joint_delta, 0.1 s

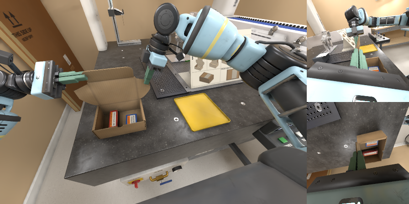R joints 126 28 -77 84 104 -89 -31, 566 -83 156, 1 34 -94, -100 1 -1, 2. L joints 86 43 -38 91 139 -62 93, 553 133 218, -1 -100 0, -90 0 -43, 2. Torso joints 360. Base. Head -14 46. Camera 208 -20 399, 68 -17 -72, -25 -97 0

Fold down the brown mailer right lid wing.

R500499500498502498499498 L454491549530462492280498 B500500500 E499500
